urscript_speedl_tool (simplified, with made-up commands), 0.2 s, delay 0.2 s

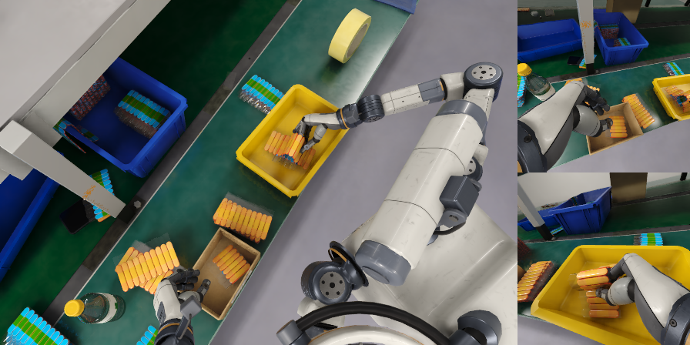R 115 949 438, -46 67 -58, -78 0 63, 1, tips 14 38 125, 21 52 126, 4 55 126, -12 43 120, -27 50 109. L -128 771 55, 45 79 42, 83 -19 -53, 13, tips 15 -32 125, 21 -61 125, 4 -61 125, -13 -61 121, -27 -63 109. Camera 1796, -1 94 35, 100 1 0

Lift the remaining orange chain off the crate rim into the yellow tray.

right: speedl(in_tool([0.000, 0.000, 0.000, 0.00, 0.00, 0.00]), a=5)
right: rq_move(193)
right: set_thumb([0.000, -0.020, -0.003])
right: set_index([-0.002, 0.024, -0.006])
right: set_middle([0.000, 0.006, 0.001])
right: set_ring([-0.001, 0.022, 0.003])
right: set_little([-0.002, 0.019, 0.000])
left: speedl(in_tool([0.000, 0.000, 0.000, 0.00, 0.00, 0.00]), a=5)
left: rq_move(220)
left: set_thumb([0.000, 0.000, 0.000])
left: set_index([0.000, 0.000, 0.000])
left: set_middle([0.000, 0.000, 0.000])
left: set_ring([0.000, 0.000, 0.000])
left: set_little([0.000, 0.000, 0.000])
